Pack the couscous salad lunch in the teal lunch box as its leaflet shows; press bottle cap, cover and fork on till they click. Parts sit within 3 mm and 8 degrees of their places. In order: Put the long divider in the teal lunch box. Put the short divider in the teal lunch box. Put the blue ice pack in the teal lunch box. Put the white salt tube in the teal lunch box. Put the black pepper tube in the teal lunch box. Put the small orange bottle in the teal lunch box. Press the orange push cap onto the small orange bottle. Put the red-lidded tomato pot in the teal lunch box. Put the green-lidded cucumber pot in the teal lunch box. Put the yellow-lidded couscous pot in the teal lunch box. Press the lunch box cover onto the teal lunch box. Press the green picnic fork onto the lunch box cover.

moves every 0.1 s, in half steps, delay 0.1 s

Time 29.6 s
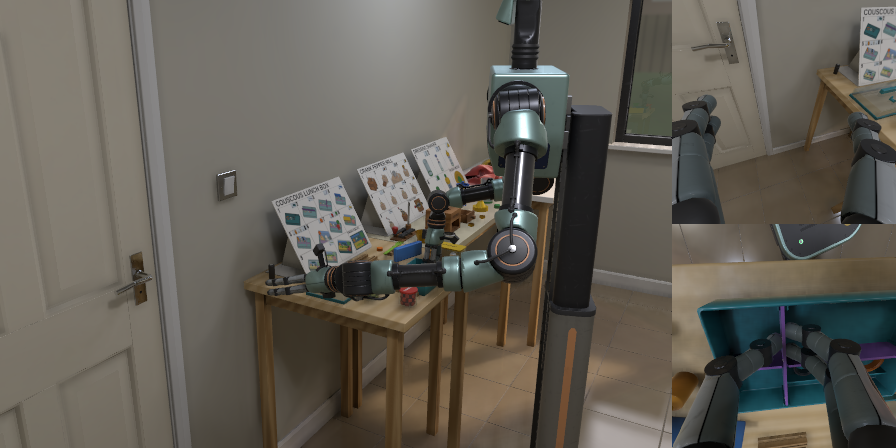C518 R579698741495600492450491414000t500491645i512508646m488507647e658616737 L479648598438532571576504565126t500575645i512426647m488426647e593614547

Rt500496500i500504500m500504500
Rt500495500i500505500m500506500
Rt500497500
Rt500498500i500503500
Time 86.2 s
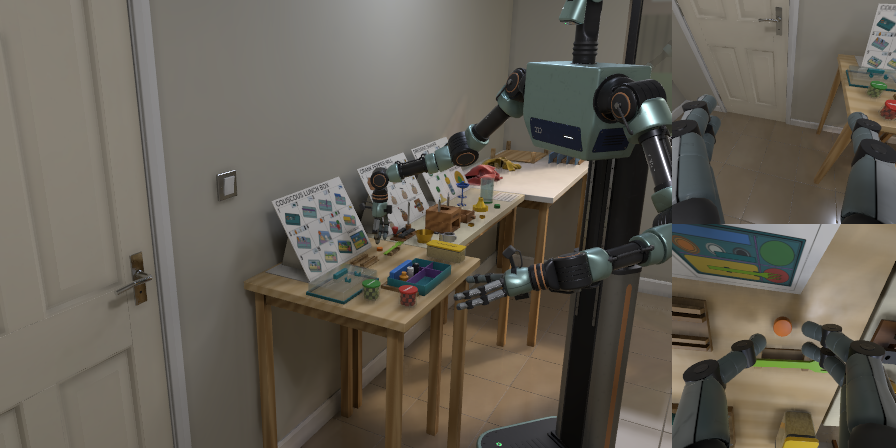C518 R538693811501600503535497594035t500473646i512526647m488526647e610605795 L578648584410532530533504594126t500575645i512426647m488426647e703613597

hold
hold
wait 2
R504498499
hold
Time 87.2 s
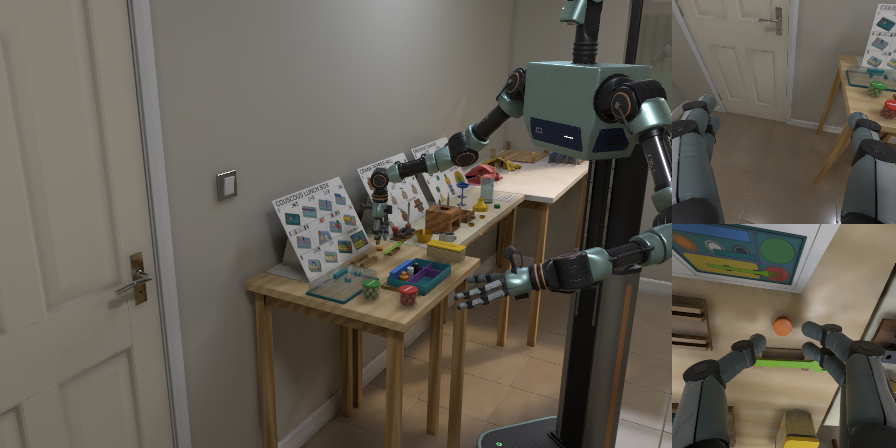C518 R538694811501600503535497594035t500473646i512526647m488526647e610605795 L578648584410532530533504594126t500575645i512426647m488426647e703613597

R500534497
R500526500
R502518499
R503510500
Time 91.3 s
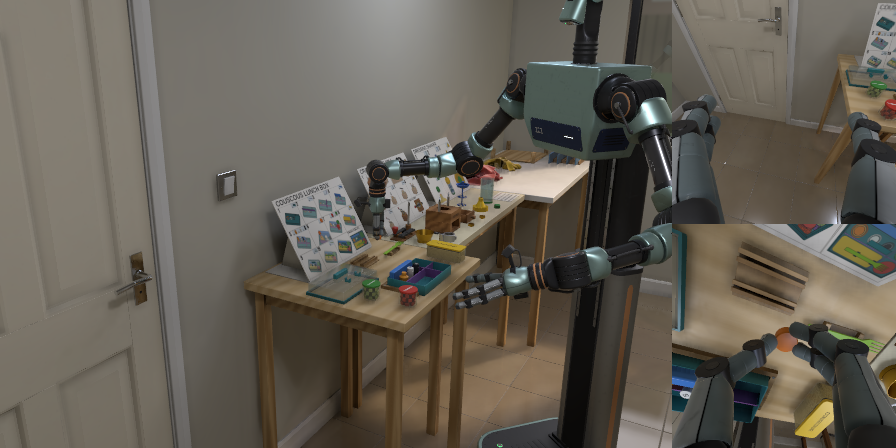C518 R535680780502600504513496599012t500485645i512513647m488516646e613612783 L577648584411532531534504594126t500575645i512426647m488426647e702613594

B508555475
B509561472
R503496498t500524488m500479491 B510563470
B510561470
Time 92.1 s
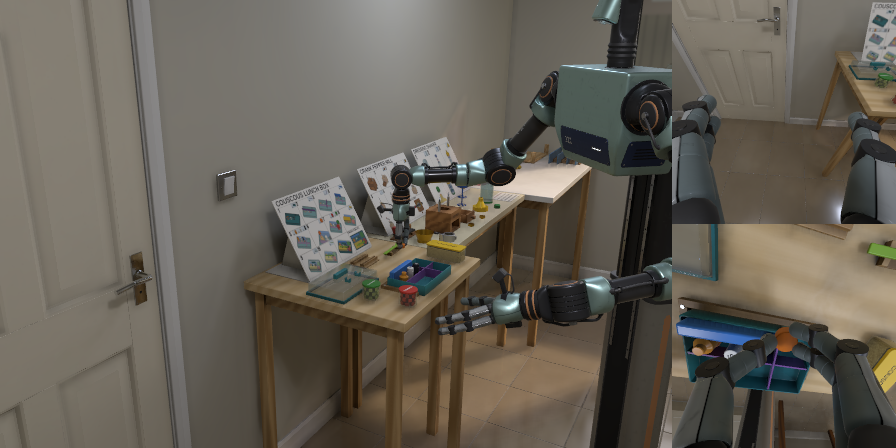C518 R554679753502600505527495596012t500485645i512513647m488516646e632612747 L566649553416532545548503588126t500575645i512426647m488426647e691613546

B502512493
hold
hold
hold
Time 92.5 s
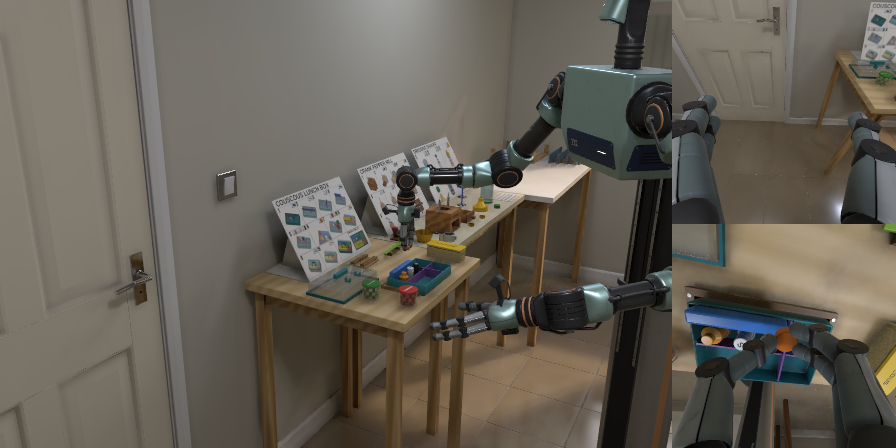C518 R557679750502600505530495595012t500485645i512513647m488516646e635612741 L564649549418532547550504586126t500575645i512426647m488426647e689613539

hold
hold
hold
hold
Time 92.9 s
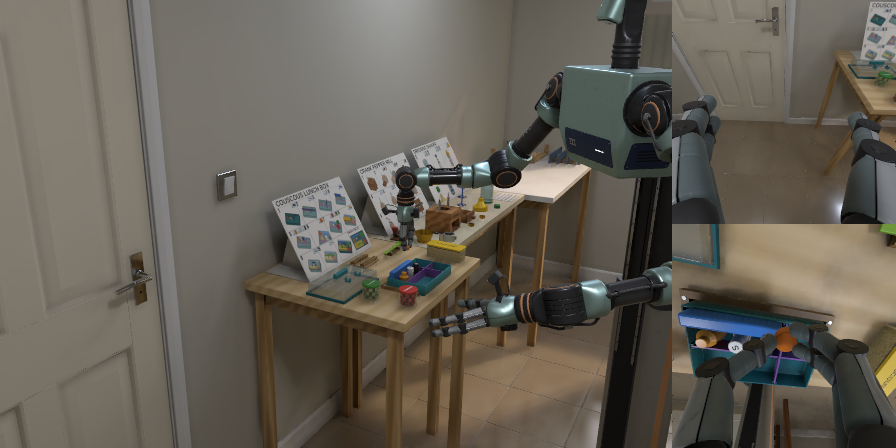C518 R557679751503600504530495595012t500485645i512513647m488516646e635612741 L564648550417532546550504586126t500575645i512426647m488426647e689613539

hold
hold
R499506476498506501500
R494510444500514503500
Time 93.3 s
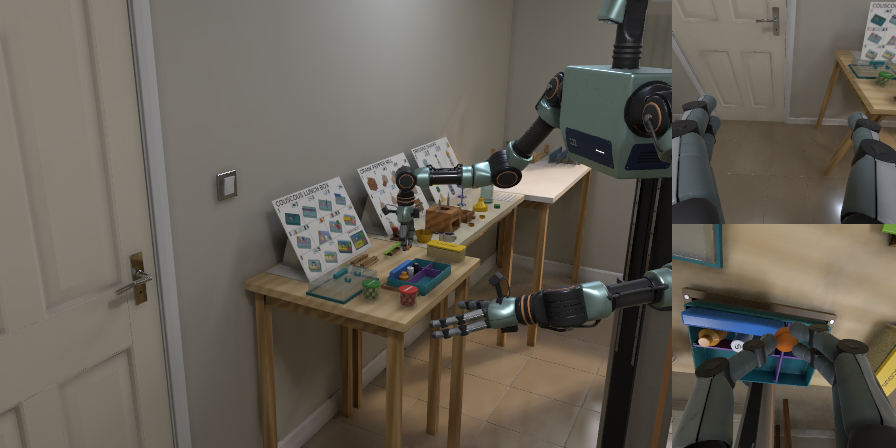C518 R557679750503600504530495595012t500485645i512513647m488516646e635612741 L564648550417532547550504586126t500575645i512426647m488426647e689613539

R491510419500518503500
R489506410500520503500
R489508410498520504500
R493510422497516502500
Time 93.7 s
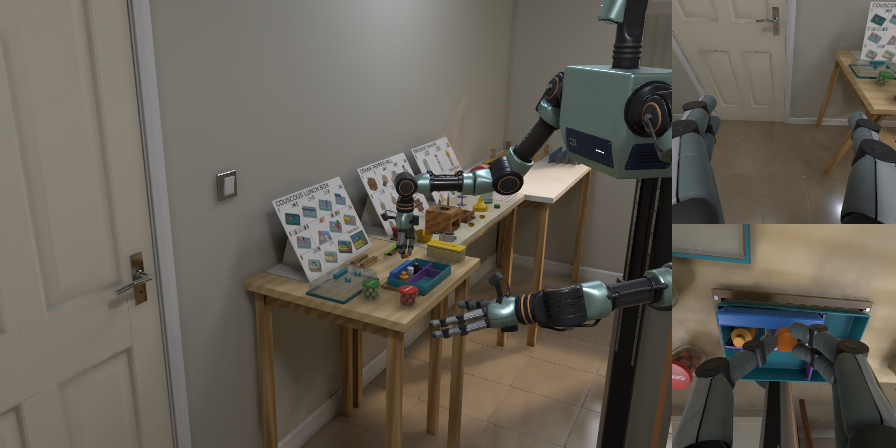C518 R555682735501600504541496591012t500485645i512513647m488516646e634616732 L564648550417532546550504586126t500575645i512426647m488426647e689613539

R497516444499512498500
R501522462500510497500m500478490
R501514482
R504504495
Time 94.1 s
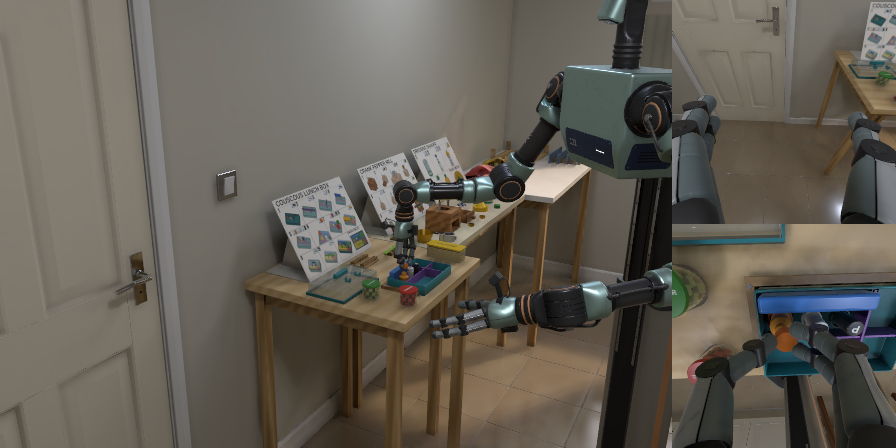C518 R553684723502600503550497587012t500485645i512513647m488515646e632618722 L564648550417532547550504586126t500575645i512426647m488426647e689613539

hold
hold
hold
hold
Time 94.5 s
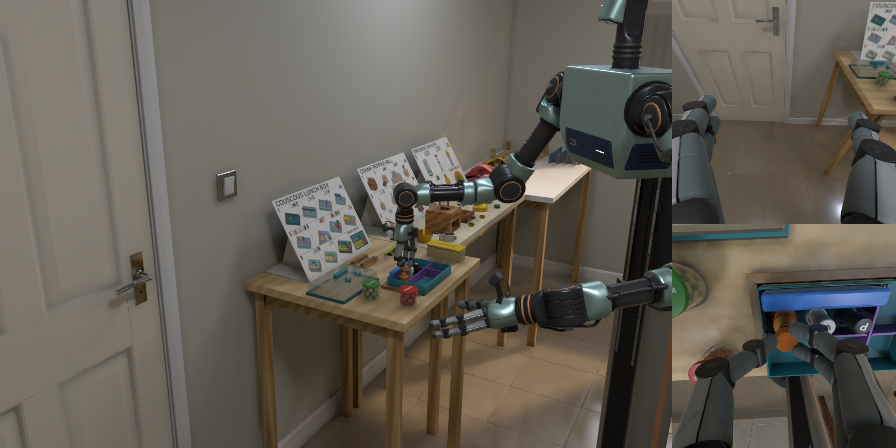C518 R554686721502600503551497586012t500485645i512513647m488515646e632619721 L564648550417532547550504586126t500575645i512426647m488426647e689613539

R501498502
R501500504
hold
R501498502
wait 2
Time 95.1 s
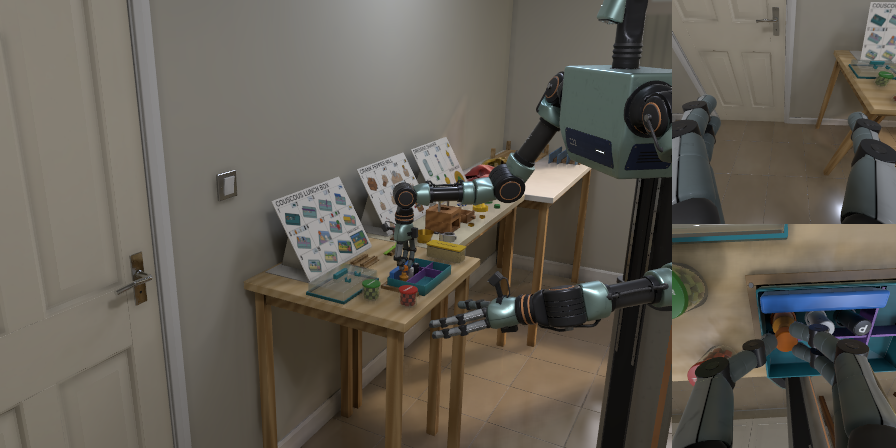C518 R553686722502600503551497586012t500485645i512513647m488515646e632619722 L564648550417532547550504586126t500575645i512426647m488426647e689613539

R503504500
R502512499502502499500
R500514500
R500510500
R501508502
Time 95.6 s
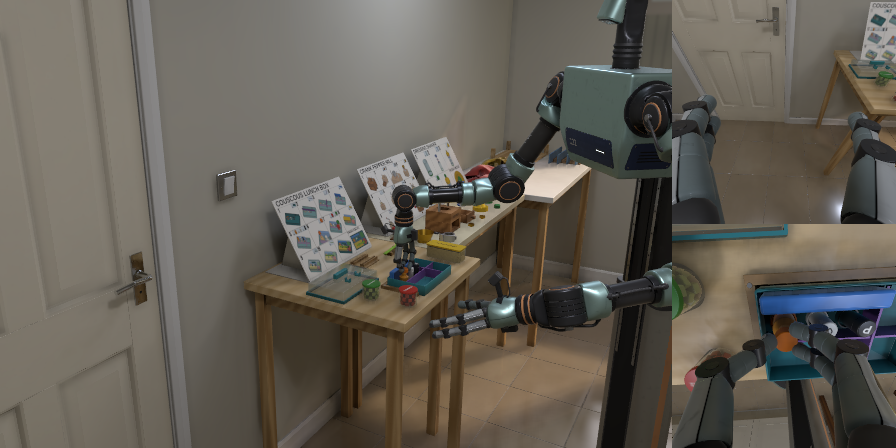C518 R553688721503600503552496586012t500485645i512513647m488515646e631618720 L564648550417532547550504586126t500575645i512426647m488426647e689613539

R503508500
hold
hold
hold
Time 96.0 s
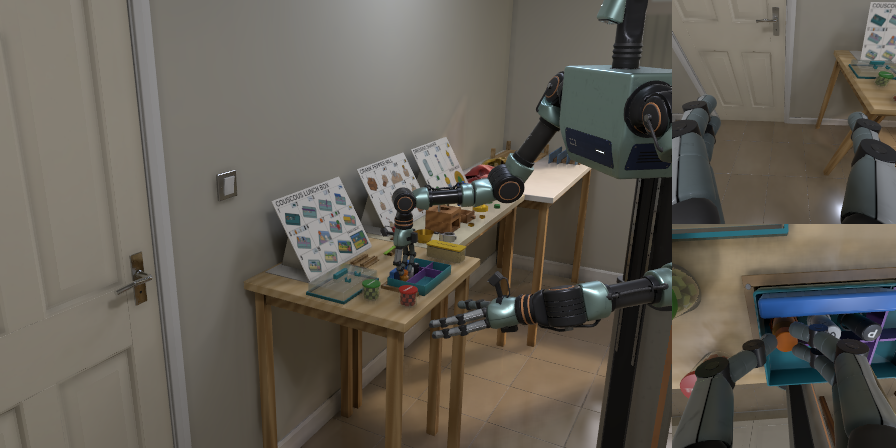C518 R553690721502600503552496586012t500485645i512513647m488515646e631618720 L564648550417532547550504586126t500575645i512426647m488426647e689613539

R501504502
R501510502
R503514500
R503518500
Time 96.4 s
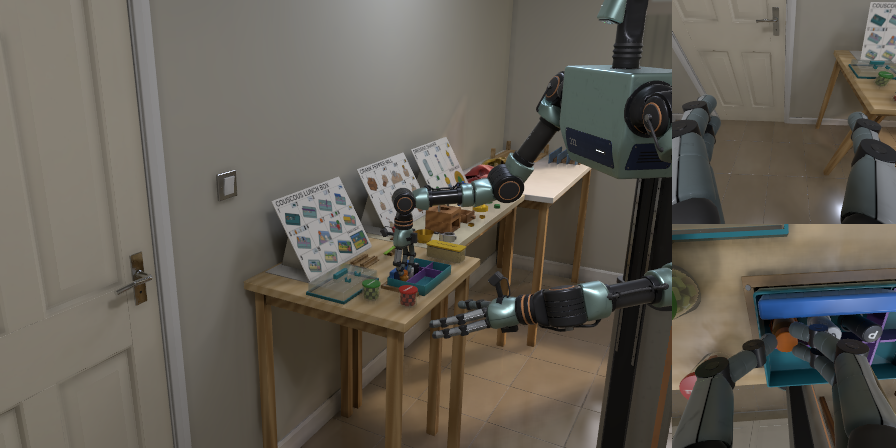C518 R553690721502600504552496586012t500485645i512513646m488515646e630618720 L564648549417532547550504586126t500575645i512426647m488426647e689613539

R503518500
R506516501
R506510501t500523489m500478490
R504504502
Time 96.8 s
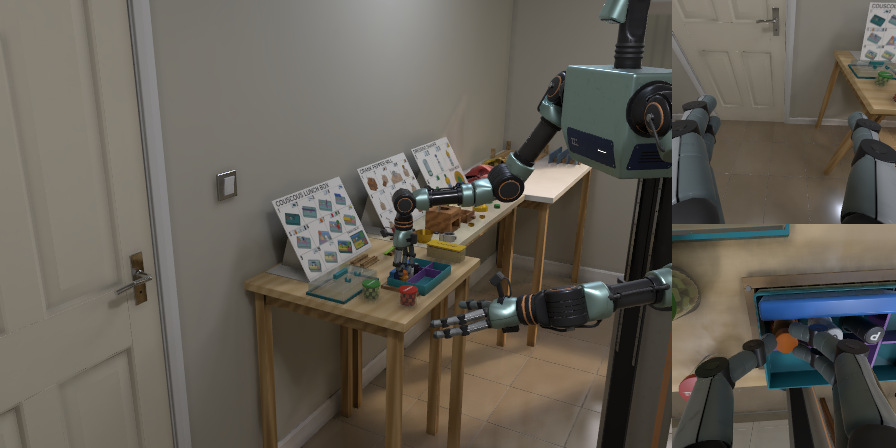C518 R553691721502600504552496586012t500485645i512513646m488515646e630618719 L564648549417532547550504586126t500575645i512426647m488426647e688613539

R504498502
R506492501
R504492502
R503492500
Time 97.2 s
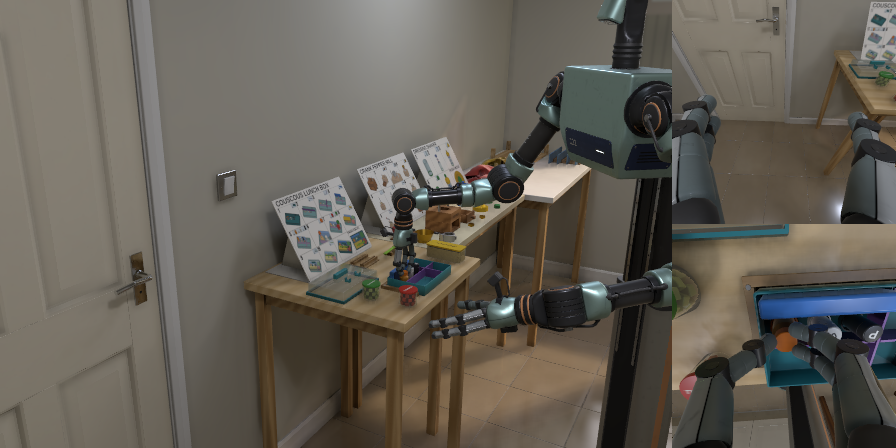C518 R553690721503600504551496586012t500484645i512513646m488515646e631618720 L564649550417532546550504586126t500575645i512426647m488426647e689614539

R503494500
R503496500
hold
hold
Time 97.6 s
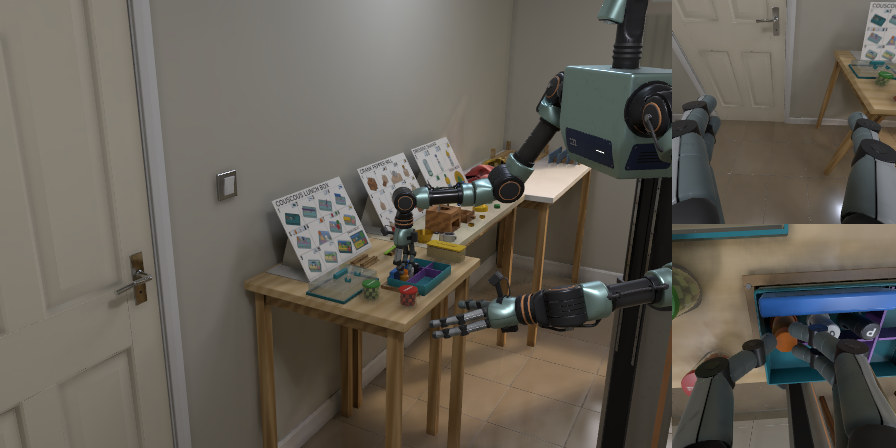C518 R553689721502600503552496586012t500484645i512513646m488515646e631618720 L564648550417532546550504586126t500575645i512426647m488426647e689613539

R501502502
R501504502
R503504500
hold
hold
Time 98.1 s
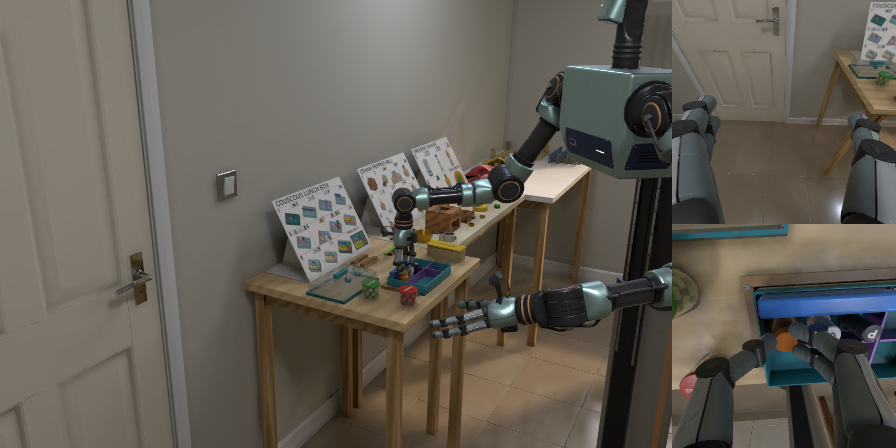C518 R553690721502600503552496586012t500484645i512513646m488515646e631618720 L564648550417532547550504586126t500575645i512426647m488426647e689613539

hold
Rt500513495i500490496m500489495
Rt500499500i500499500m500499500
Rt500499500i500501500m500501500
Rt500498500i500503500m500503500
Rt500497500i500504500m500504500
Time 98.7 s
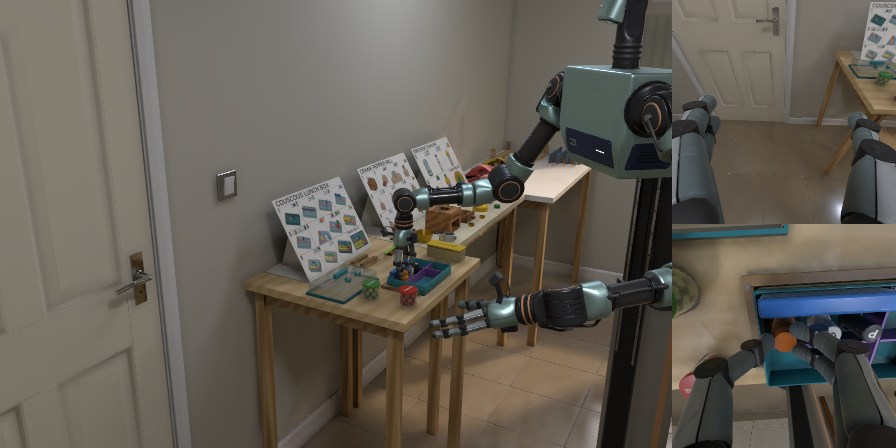C518 R553690721502600503552496586016t500482646i512514647m488516646e631618720 L564648550417532547550504586126t500575645i512426647m488426647e689613539

Rt500495500i500507500m500505500
Rt500495500i500507500m500505500
Rt500498500i500505500m500503500
Ri500502500
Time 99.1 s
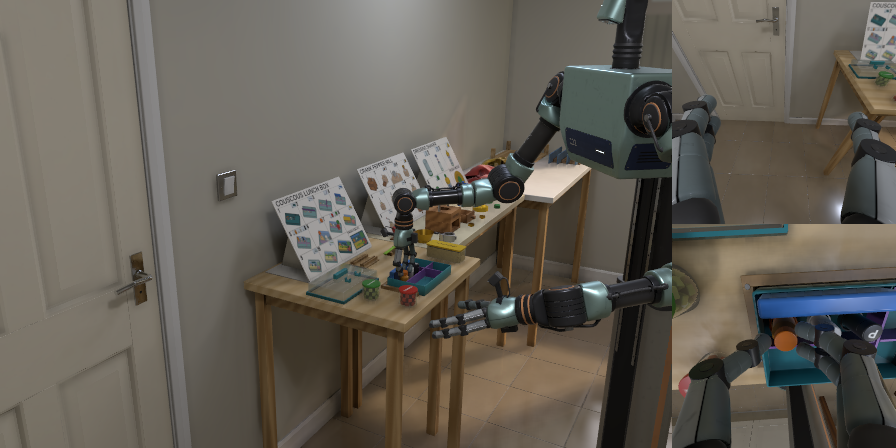C518 R553690721502600503552496586026t500478646i512520647m488521646e631618720 L564648550417532547550504586126t500575645i512426647m488426647e689613539

hold
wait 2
R503472500500498503500t500491500i500508500m500508500
R502450496500496507500t500483500i500517500m500517500
R507452477502486519500t500480500i500520500m500520500
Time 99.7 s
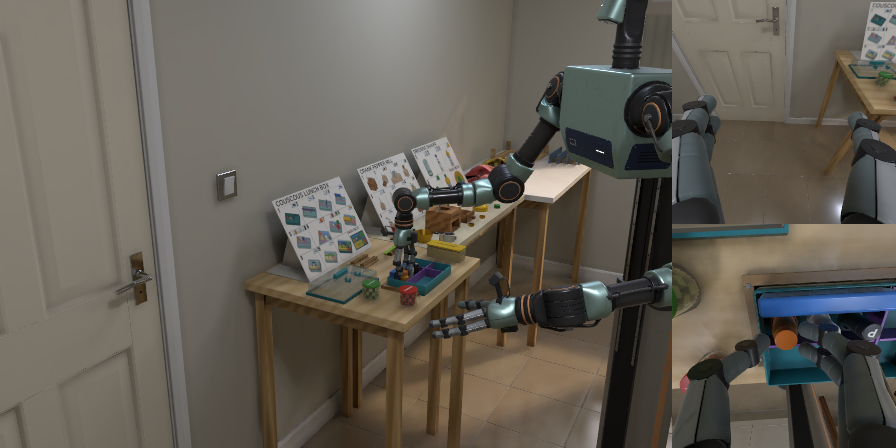C518 R553688721502600503551496586030t500476646i512523647m488523646e631619721 L564648550417532547550504586126t500575645i512426647m488426647e689613539

R512470450503476530500
R517486417502468536500
R514494393502462532500m500503500
R510498391505464519500
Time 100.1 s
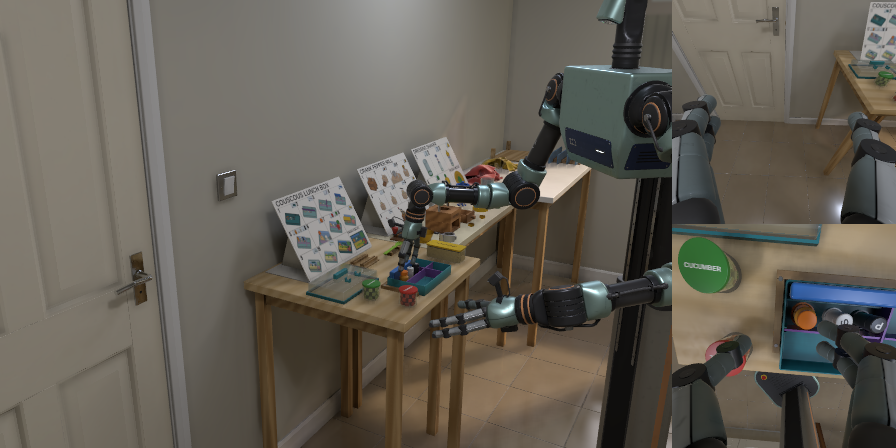C518 R554682714485599504540502592066t500458646i512541647m488541646e645624718 L564648550417532547550504586126t500575645i512426647m488426647e689613539

R505502405508468507500
R504512436509474498500
R503518465508482497500
R503512488503490498500
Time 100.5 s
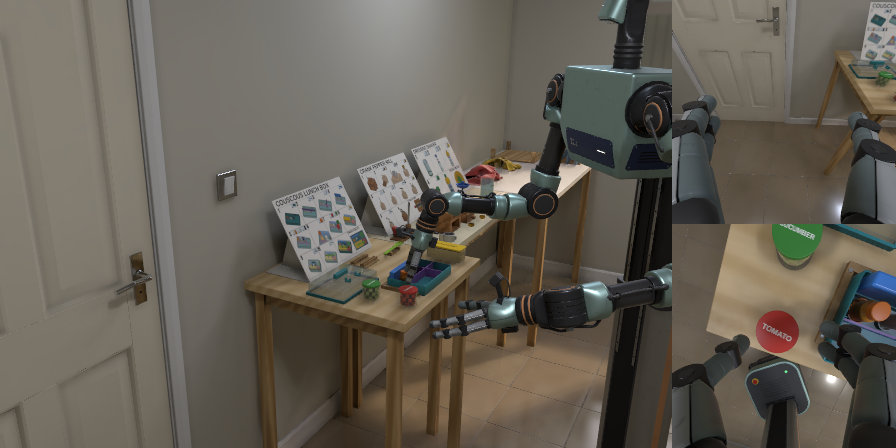C518 R556682691473596503513501599069t500456646i512543647m488543646e650627701 L564649549417532547550504586126t500575645i512426647m488426647e689613539

R503504498502496499500
hold
hold
R498520504
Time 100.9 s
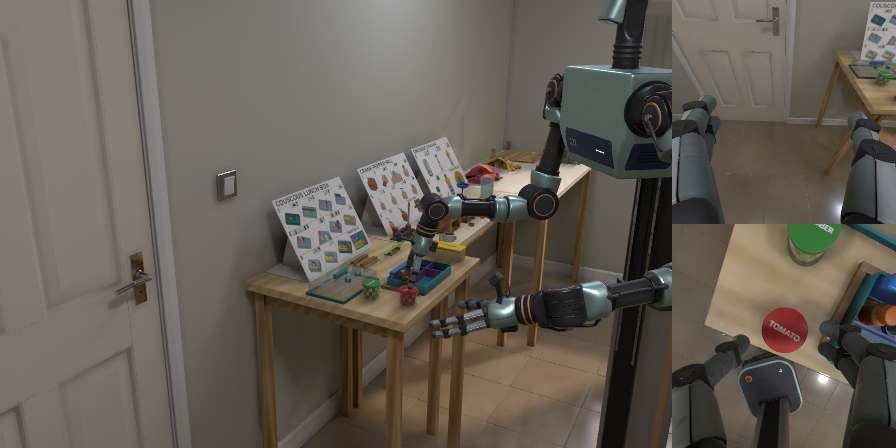C518 R556684689474597504508498600069t500456646i512543647m488543646e650627698 L564648550417532547550504586126t500575645i512426647m488426647e689613539

R494542505500502500500
R495544504
R500530503
R502516503
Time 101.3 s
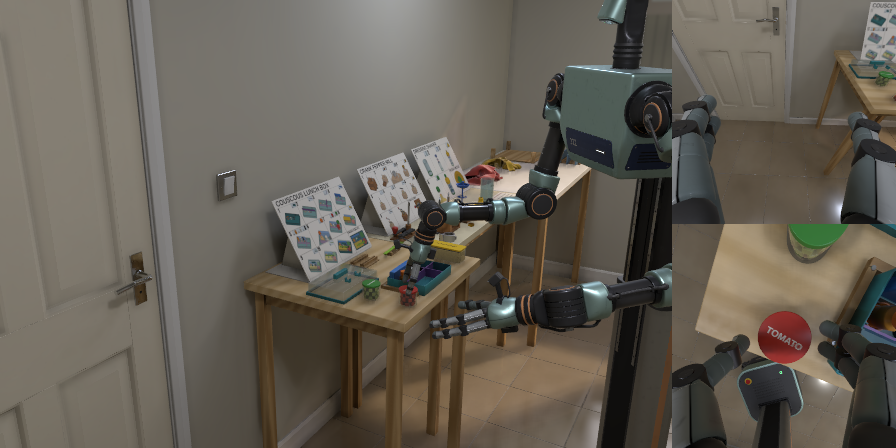C518 R555691689475597504509498600069t500456646i512543647m488543646e648626699 L564649549417532547550504586126t500575645i512426647m488426647e689613539

hold
hold
hold
Rt500504500i500496500m500496500
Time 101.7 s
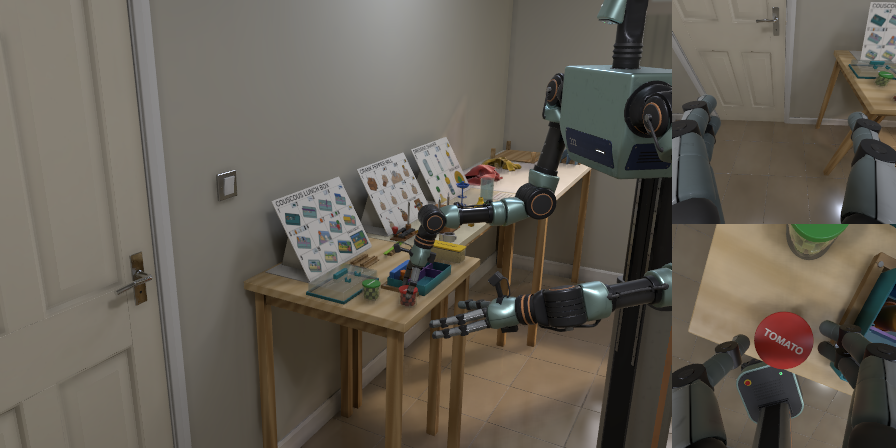C518 R555693689475597504509498600069t500456646i512543647m488543646e648626699 L564648549417532547550504586126t500575645i512426647m488426647e689613539

Rt500505500i500495500m500495500
Rt500505500m500495500
Rt500505500i500495500m500495500
Rt500505500i500495500m500495500
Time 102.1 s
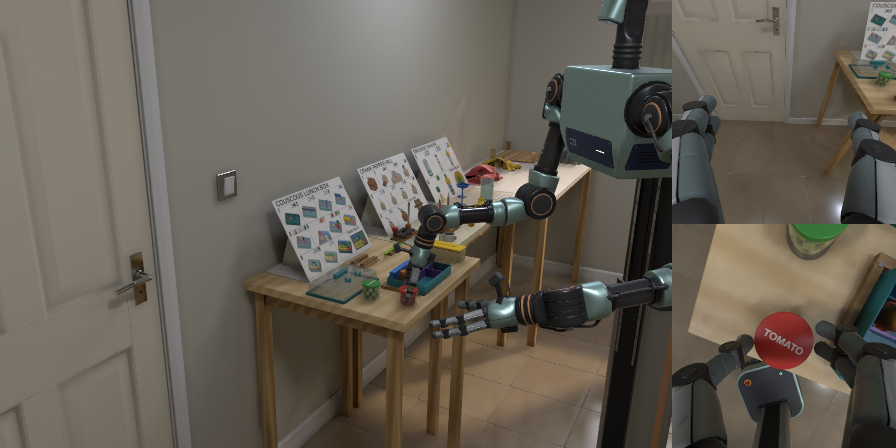C518 R555693689475597504509498600061t500461646i512539647m488539646e648626699 L564648549417532547550504586126t500575645i512426647m488426647e689613539

Rt500505500i500495500m500495500
Rt500505500i500495500m500495500
Rt500500499i500495500m500495500
Rt500504499i500497499m500498500
Rt500511498i500493499m500494499
